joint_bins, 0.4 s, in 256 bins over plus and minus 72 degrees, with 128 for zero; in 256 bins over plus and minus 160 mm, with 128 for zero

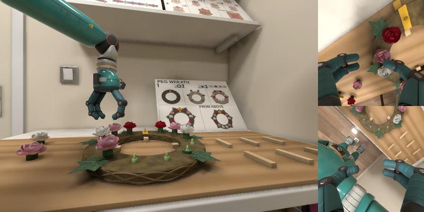R joints 158 74 -75 115 142 -106 129, 300 -143 1169, -1 1 -100, 70 -71 -1, 49, tips 0 -33 130, 12 32 131, -12 32 131. L joints 138 47 -106 78 -60 78 -73, 576 84 939, -1 0 -100, -56 -83 1, 49, tips 0 34 130, 12 -32 131, -12 -32 131. Torso joints 383. Base. Head -9 0. Camera 184 -14 980, 99 -16 0, -16 -99 0

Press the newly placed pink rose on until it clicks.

128 128 128 128 128 128 128 99 128 128 128 128 128 128 128 128 128 125 128 127 129 126 125 128 99 128 128 128 128 128 128 128 128 128 128 128 128 128 128 128
